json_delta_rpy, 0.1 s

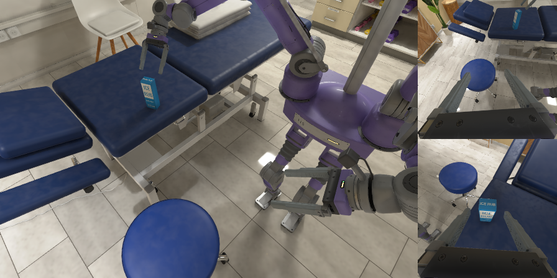R 339 -651 892, 64 29 -71, 42 -91 0, 80. L 477 83 1004, 23 -76 -60, -96 -28 -2, 80. Camera 780 157 1502, -44 -46 -77, -71 70 -1

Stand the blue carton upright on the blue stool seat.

{"right": {"position": {"x": 4.6, "y": 1.9, "z": -8.8}}}
